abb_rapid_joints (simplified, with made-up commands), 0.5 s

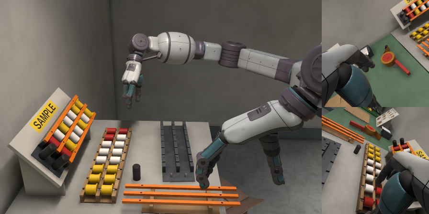R joints 121 56 -79 75 122 -75 -58, 825 -342 156, 2 9 -100, 26 96 10, 52, tips 22 5 153, 22 100 154, 9 54 93. L joints 92 82 -16 130 88 -99 42, 520 398 335, 0 0 -100, -100 0 0, 119, tips 22 14 152, 30 -130 154, 6 -130 154. Torso joints 349. Base. Camera 654 929 726, 4 -91 -42, -100 -4 0
T_ROB_R: MoveAbsJ [121.0,55.6,-78.9,74.8,122.1,-75.2,-58.0], v10, fine, tool0;
T_ROB_R: g_MoveTo 51.9;
T_ROB_R: Set_thumb [21.7,4.7,153.1];
T_ROB_R: Set_index [21.9,99.6,154.4];
T_ROB_R: Set_middle [8.6,54.5,93.0];
T_ROB_L: MoveAbsJ [91.5,82.5,-16.0,129.7,88.3,-99.0,42.0], v10, fine, tool0;
T_ROB_L: g_MoveTo 119.0;
T_ROB_L: Set_thumb [21.5,13.6,151.9];
T_ROB_L: Set_index [29.9,-129.6,153.6];
T_ROB_L: Set_middle [5.8,-130.1,154.5];
Set_torso [348.7];
Set_base [0.0,0.0,0.0];

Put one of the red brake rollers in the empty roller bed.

T_ROB_R: MoveAbsJ [116.6,44.9,-79.7,59.0,125.7,-83.3,-78.4], v200, fine, tool0;
T_ROB_R: g_MoveTo 27.1;
T_ROB_R: Set_thumb [21.2,24.8,153.0];
T_ROB_R: Set_index [22.2,86.5,154.4];
T_ROB_R: Set_middle [8.7,54.1,93.8];
T_ROB_L: MoveAbsJ [91.6,82.6,-15.9,129.8,88.5,-98.9,42.1], v10, fine, tool0;
Set_base [0.1,-0.1,0.0];
